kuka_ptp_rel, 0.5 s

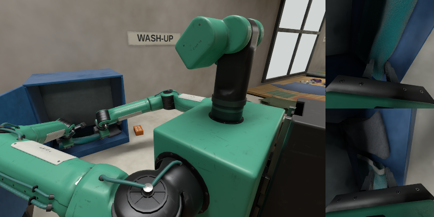R joints 87 9 -99 70 -128 71 171, 788 1 83, 60 -11 -79, -78 12 -61, 31. L joints 97 25 -118 69 -105 38 -41, 849 172 80, 61 -12 -78, -77 13 -62, 31. Torso joints 583. Base. Camera -60 360 607, 62 -69 -38, -74 -67 0

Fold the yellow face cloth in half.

R: PTP_REL {A1 0.25, A2 0.66, A3 0.57, A4 3.22, A5 -0.59, A6 2.09, A7 1.69}
R: GRIP(32.1)
L: PTP_REL {A1 1.79, A2 1.87, A3 -1.24, A4 4.29, A5 -1.77, A6 0.22, A7 3.07}
L: GRIP(31.6)
SET_torso({t1 3.7})
